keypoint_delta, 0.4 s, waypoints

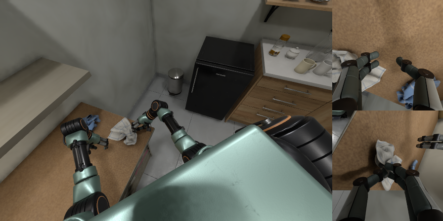R -191 705 345, -67 71 -22, -67 -70 -23, 0, tips 0 -7 145, 12 1 145, -12 4 146. L -374 702 237, 2 100 0, -98 2 -18, 38, tips 0 28 145, 12 -27 146, -12 -27 147. Base. Head -28 55. Camera 1586, 0 82 57, 100 0 0

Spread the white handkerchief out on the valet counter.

R492501496499499497500499496t500525485i500484491m500482490 L500500500495500500504500501t500500500i500500500m500500500 B502499490 E501500
